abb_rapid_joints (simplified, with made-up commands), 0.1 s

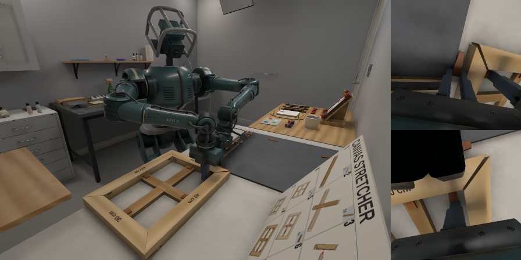R joints 86 28 -96 81 87 -82 -56, 525 -133 22, 0 0 -100, 95 33 0, 0. L joints 90 14 -104 85 91 -60 90, 489 -39 27, 10 -27 -96, 31 -91 29, 17. Torso joints 305. Base. Camera 974 -489 422, -77 54 -35, 57 82 0
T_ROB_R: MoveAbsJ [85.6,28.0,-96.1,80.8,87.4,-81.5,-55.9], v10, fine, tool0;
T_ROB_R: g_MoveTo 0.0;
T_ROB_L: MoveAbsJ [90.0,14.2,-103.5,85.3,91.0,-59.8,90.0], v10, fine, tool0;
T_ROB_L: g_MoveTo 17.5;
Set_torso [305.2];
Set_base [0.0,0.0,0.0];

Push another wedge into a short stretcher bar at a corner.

T_ROB_R: MoveAbsJ [85.3,27.5,-95.7,81.3,87.8,-81.0,-55.5], v80, fine, tool0;
T_ROB_R: g_MoveTo 0.5;
T_ROB_L: MoveAbsJ [89.7,13.9,-103.0,84.8,91.0,-58.9,89.8], v40, fine, tool0;
T_ROB_L: g_MoveTo 0.0;
